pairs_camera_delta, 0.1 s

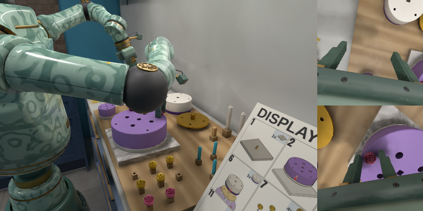R 7 23 730, 2 92 40, -36 38 -85, 34. L -107 -153 943, 32 80 50, 40 37 -84, 91. Base. Camera 431, -1 -91 -40

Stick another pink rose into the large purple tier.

R: position x=+0 y=-2 z=-1 rotation rx=+0.0 ry=-0.1 rz=+0.0 grip=-1 | L: position x=+0 y=+0 z=+0 | base forward=+0 left=+0 turn_left=+0.0
